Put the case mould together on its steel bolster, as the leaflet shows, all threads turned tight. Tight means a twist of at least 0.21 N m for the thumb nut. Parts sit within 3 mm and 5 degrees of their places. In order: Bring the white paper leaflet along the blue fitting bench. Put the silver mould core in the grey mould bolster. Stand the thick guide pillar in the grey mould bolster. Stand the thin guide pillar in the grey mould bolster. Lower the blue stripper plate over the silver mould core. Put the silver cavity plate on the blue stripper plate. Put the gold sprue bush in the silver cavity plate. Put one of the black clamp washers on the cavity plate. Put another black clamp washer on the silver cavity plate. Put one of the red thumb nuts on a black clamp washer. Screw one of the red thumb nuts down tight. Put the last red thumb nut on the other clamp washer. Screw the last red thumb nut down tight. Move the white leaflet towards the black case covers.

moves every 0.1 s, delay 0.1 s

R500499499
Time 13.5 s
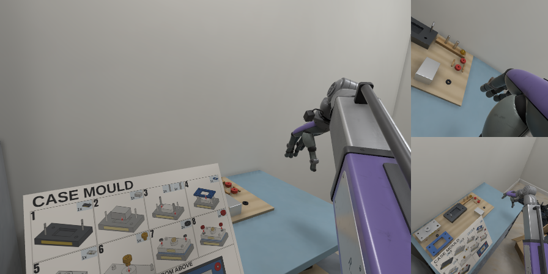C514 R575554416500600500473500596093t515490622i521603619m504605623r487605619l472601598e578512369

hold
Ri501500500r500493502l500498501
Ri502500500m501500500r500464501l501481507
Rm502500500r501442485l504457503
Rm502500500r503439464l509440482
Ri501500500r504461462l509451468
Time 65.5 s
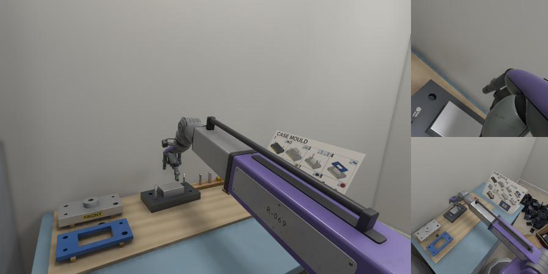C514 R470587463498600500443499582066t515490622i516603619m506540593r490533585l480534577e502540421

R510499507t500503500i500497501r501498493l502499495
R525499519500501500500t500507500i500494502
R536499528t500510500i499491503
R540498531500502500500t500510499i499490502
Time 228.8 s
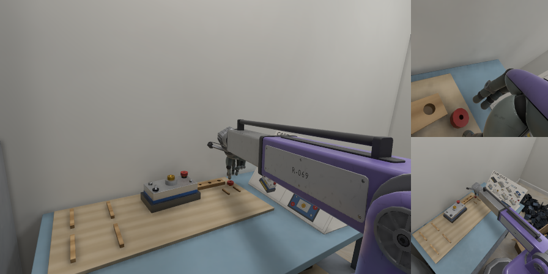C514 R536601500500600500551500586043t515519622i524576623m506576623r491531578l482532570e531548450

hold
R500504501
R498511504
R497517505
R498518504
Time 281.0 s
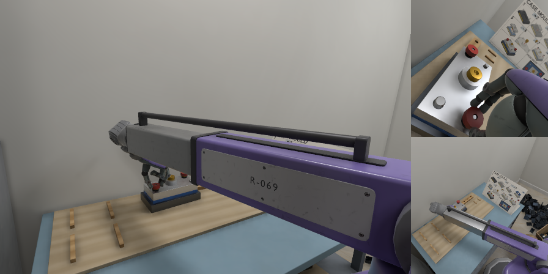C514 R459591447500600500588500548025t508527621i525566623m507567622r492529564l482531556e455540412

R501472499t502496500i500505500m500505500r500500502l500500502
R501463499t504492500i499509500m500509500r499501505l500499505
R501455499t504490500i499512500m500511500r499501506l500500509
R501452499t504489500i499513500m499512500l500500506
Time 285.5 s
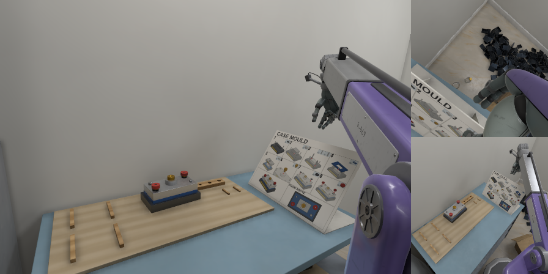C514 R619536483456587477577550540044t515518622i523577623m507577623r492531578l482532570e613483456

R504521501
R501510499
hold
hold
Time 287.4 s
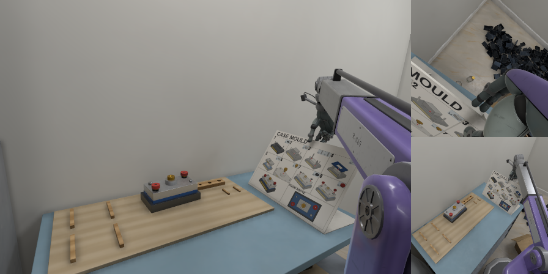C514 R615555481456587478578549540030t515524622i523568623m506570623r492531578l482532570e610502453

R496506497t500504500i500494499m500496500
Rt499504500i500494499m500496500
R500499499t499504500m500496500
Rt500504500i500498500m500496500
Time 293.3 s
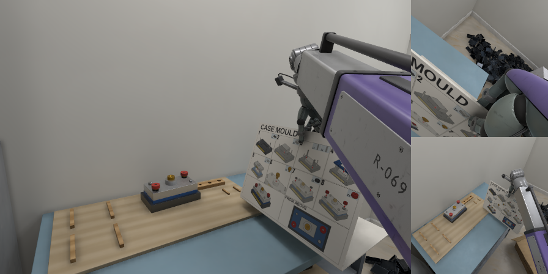C514 R576538417477596488586526544000t515540622i523552620m505551622r492528564l483531556e564489386

hold
Rt503526487m503491495
hold
hold
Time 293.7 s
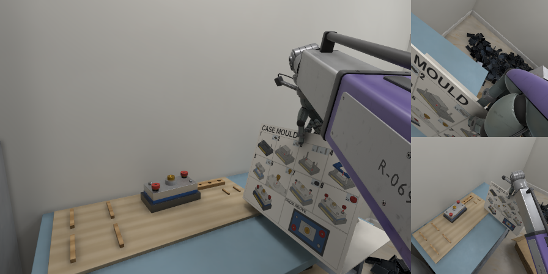C514 R576538415476596488586526544000t516540622i524552620m504551622r492528564l483531556e562489382

Rt502525487m500488494
hold
hold
R486498490500492500500m498487492
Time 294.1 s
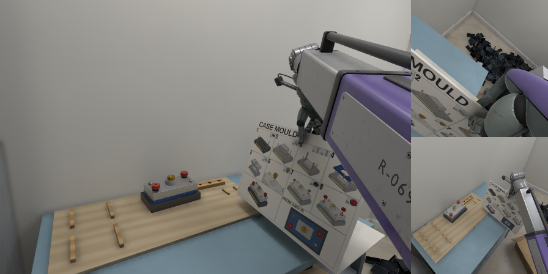C514 R575538415476596488586526544000t516540622i524552620m507552623r492528564l483531556e562489382

R472498480500485500500
R465498475500482500500
R465498475500481500500m501489494
R466498476500481501500
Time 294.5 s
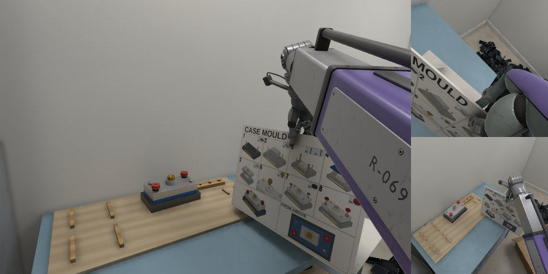C514 R564538408480597483575526561000t515540622i523552620m503551622r492528564l483531556e555490374

R466498476499482501500
R466498476499482501500
R465497476500481501500
R465497476500481501500
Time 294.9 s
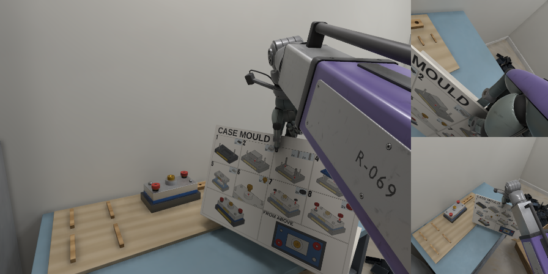C514 R550538398485596478556527578000t515540622i523552620m503551622r492528564l483531556e546490362

R466498476499481500500
R466499476499481501500t501525487
R466498476499482501500
R464498476499482501500
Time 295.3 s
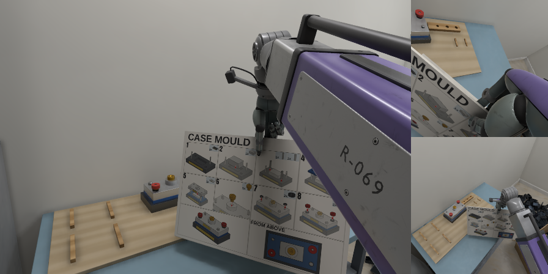C514 R535538388491596474532527591000t515540622i523552620m503552622r492528564l483531556e537491352

R462498476499481501500
R460498475500481501500i497489495
R458499474500481500500
R458499475499482500500
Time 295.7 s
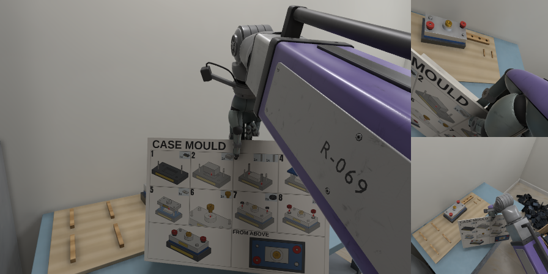C514 R519538377499596473506527596000t514540622i523553621m503552622r492528564l483531556e527491342

R458499475499482501500
R458498475499482501500
R457498474499481501500
R457498475499481501500
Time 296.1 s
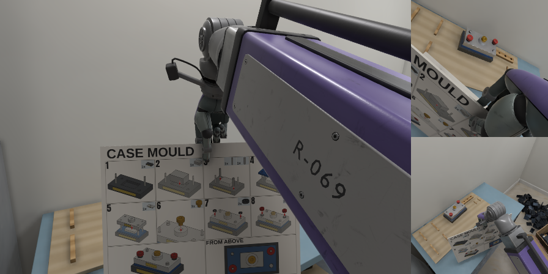C514 R501538367507596473481528594000t514540622i523553620m503552622r492528564l483531556e516491334

R458499475499482501500t500524488i498487495m502488494
R460502477499482501500
R464507480499483501500
R475519489499489500500m498490495
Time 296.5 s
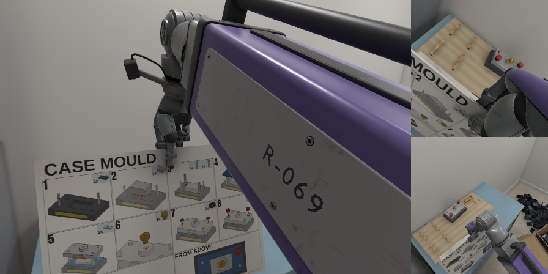C514 R483539357514596475456529585000t515540622i525552620m508552623r492528564l483531556e504492327

R486528498498496500500
R492529507496500499500t500526487i496492496
R494522512494501498500
R492516516493501496500
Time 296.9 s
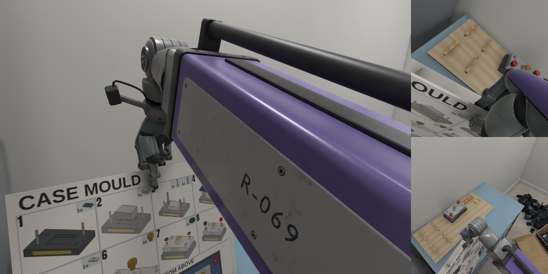C514 R477550357517594472452533581000t513540622i523551620m509553623r492528564l483531556e498500328

R491513518493500496500t503524488i498490496m496487494
R489511520492500496500
R490510520492500495500
R489510520492500495500m498486492
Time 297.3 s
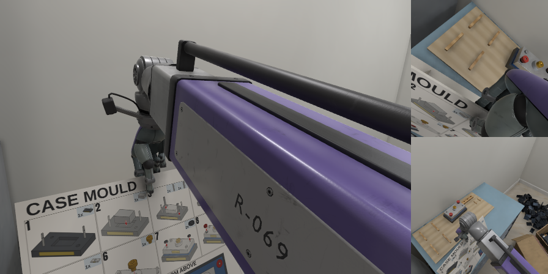C514 R473556364523589461454545577000t513540622i524552620m506553624r492528564l483531556e490504341

R490509518492500495500
R494505511495500497500
R499501504498500499500
Rt504526487m496488494
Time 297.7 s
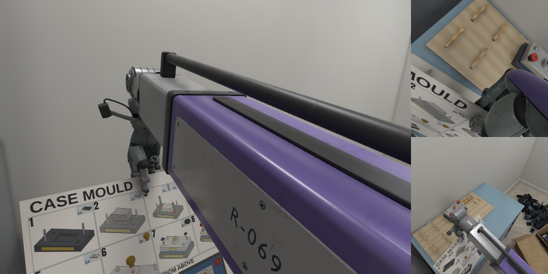C514 R469559370528584453457555572000t514539622i524551620m509552623r492528564l483531556e482506354

hold
hold
Rt503513494i498495498m502492496r500500499
R502499500t501500500i500501500m505500500r500500501
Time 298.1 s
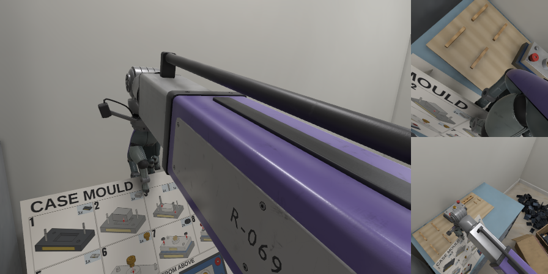C514 R469559370528584453457555572000t513539622i524551620m502553623r492528564l483531556e482506354

R501498500t501500500r499500500
R501497500t501500500m501501500r500500499
R500494502t500500499i500501500m501501499r500500499
R499489504t500499499m500501499
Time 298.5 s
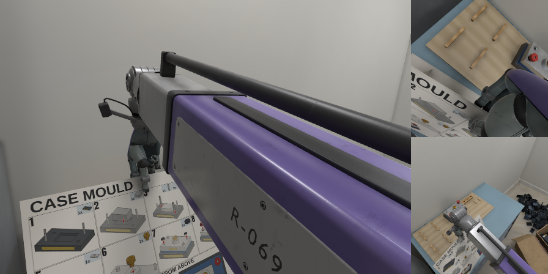C514 R469558370528584453457555572002t514537622i524553620m506555624r492528564l483531556e482506354

R497483507t500496499i500505501m501505499r500500501l500500501
R495478509t501493500i500510503m500508500r500501506l500501505
R494472511t501491500i500512502m500510500l500500505
R494466512t501490500i499512501m499511500r499503507l500501509
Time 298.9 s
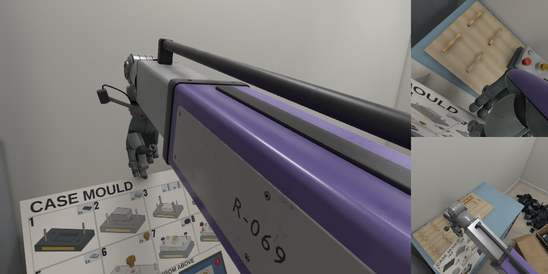C514 R467551374528584453457555572013t514532622i524560622m507561623r492529568l482531559e481500357

R496462508t501489500i499511500m499511500r499502507l500500505
R499460504t500489501i500512500m499511500r499502507l500500506
R501459501t500488500i500511499m500511500l500500505
R501462500t500488500i500511500m500511500l500501505
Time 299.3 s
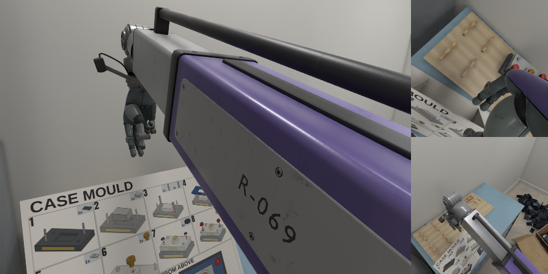C514 R465535377528584453457555572040t515520622i524575623m506574623r491531576l482531566e478487361

R501475499t500491500i500509500m500509500l500501502
Rt500495500l500501502
Rt500499500
hold
